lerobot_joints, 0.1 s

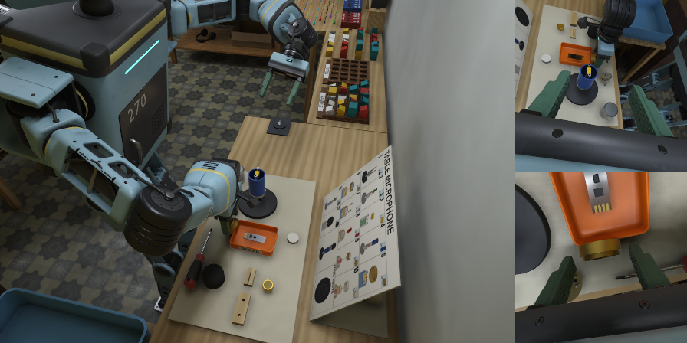R joints 90 27 -118 111 -114 65 -88, 340 -112 55, 0 -2 -100, -1 -100 2, 66. L joints 95 56 -85 102 -43 65 -63, 420 145 340, -21 -79 -57, -98 18 11, 72. Torso joints 501. Base. Camera 582 -687 889, -18 68 -71, 97 24 -2
{"right_j1.pos": 90.1, "right_j2.pos": 27.2, "right_j3.pos": -117.5, "right_j4.pos": 110.7, "right_j5.pos": -113.6, "right_j6.pos": 65.1, "right_j7.pos": -87.6, "right_grip.pos": 60, "left_j1.pos": 94.6, "left_j2.pos": 55.9, "left_j3.pos": -85.0, "left_j4.pos": 102.4, "left_j5.pos": -43.3, "left_j6.pos": 64.6, "left_j7.pos": -62.7, "left_grip.pos": 66, "t1.pos": 501.0, "forward.pos": 0.0, "left.pos": 0.0, "turn_left.pos": 0.0}

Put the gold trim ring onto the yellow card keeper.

{"right_j1.pos": 88.7, "right_j2.pos": 26.7, "right_j3.pos": -118.0, "right_j4.pos": 109.1, "right_j5.pos": -114.7, "right_j6.pos": 64.0, "right_j7.pos": -87.9, "right_grip.pos": 60, "left_j1.pos": 94.6, "left_j2.pos": 55.9, "left_j3.pos": -85.0, "left_j4.pos": 102.3, "left_j5.pos": -43.3, "left_j6.pos": 64.6, "left_j7.pos": -62.7, "left_grip.pos": 66, "t1.pos": 501.0, "forward.pos": -0.1, "left.pos": -0.1, "turn_left.pos": 0.0}
